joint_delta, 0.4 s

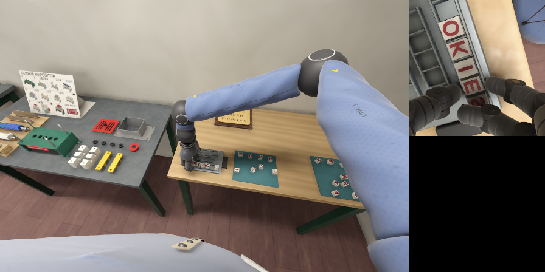R joints 89 -7 -114 102 -69 -9 30, 529 243 39, 5 -1 -100, -98 21 -5, 12, tips 0 -30 177, 15 19 177, -15 -11 160. Torso joints 869. Base. Camera 130 25 800, 60 22 -77, 34 -94 0

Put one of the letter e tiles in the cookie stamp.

R507504508507495508503502t500497499i500500500m500500500 B500500500
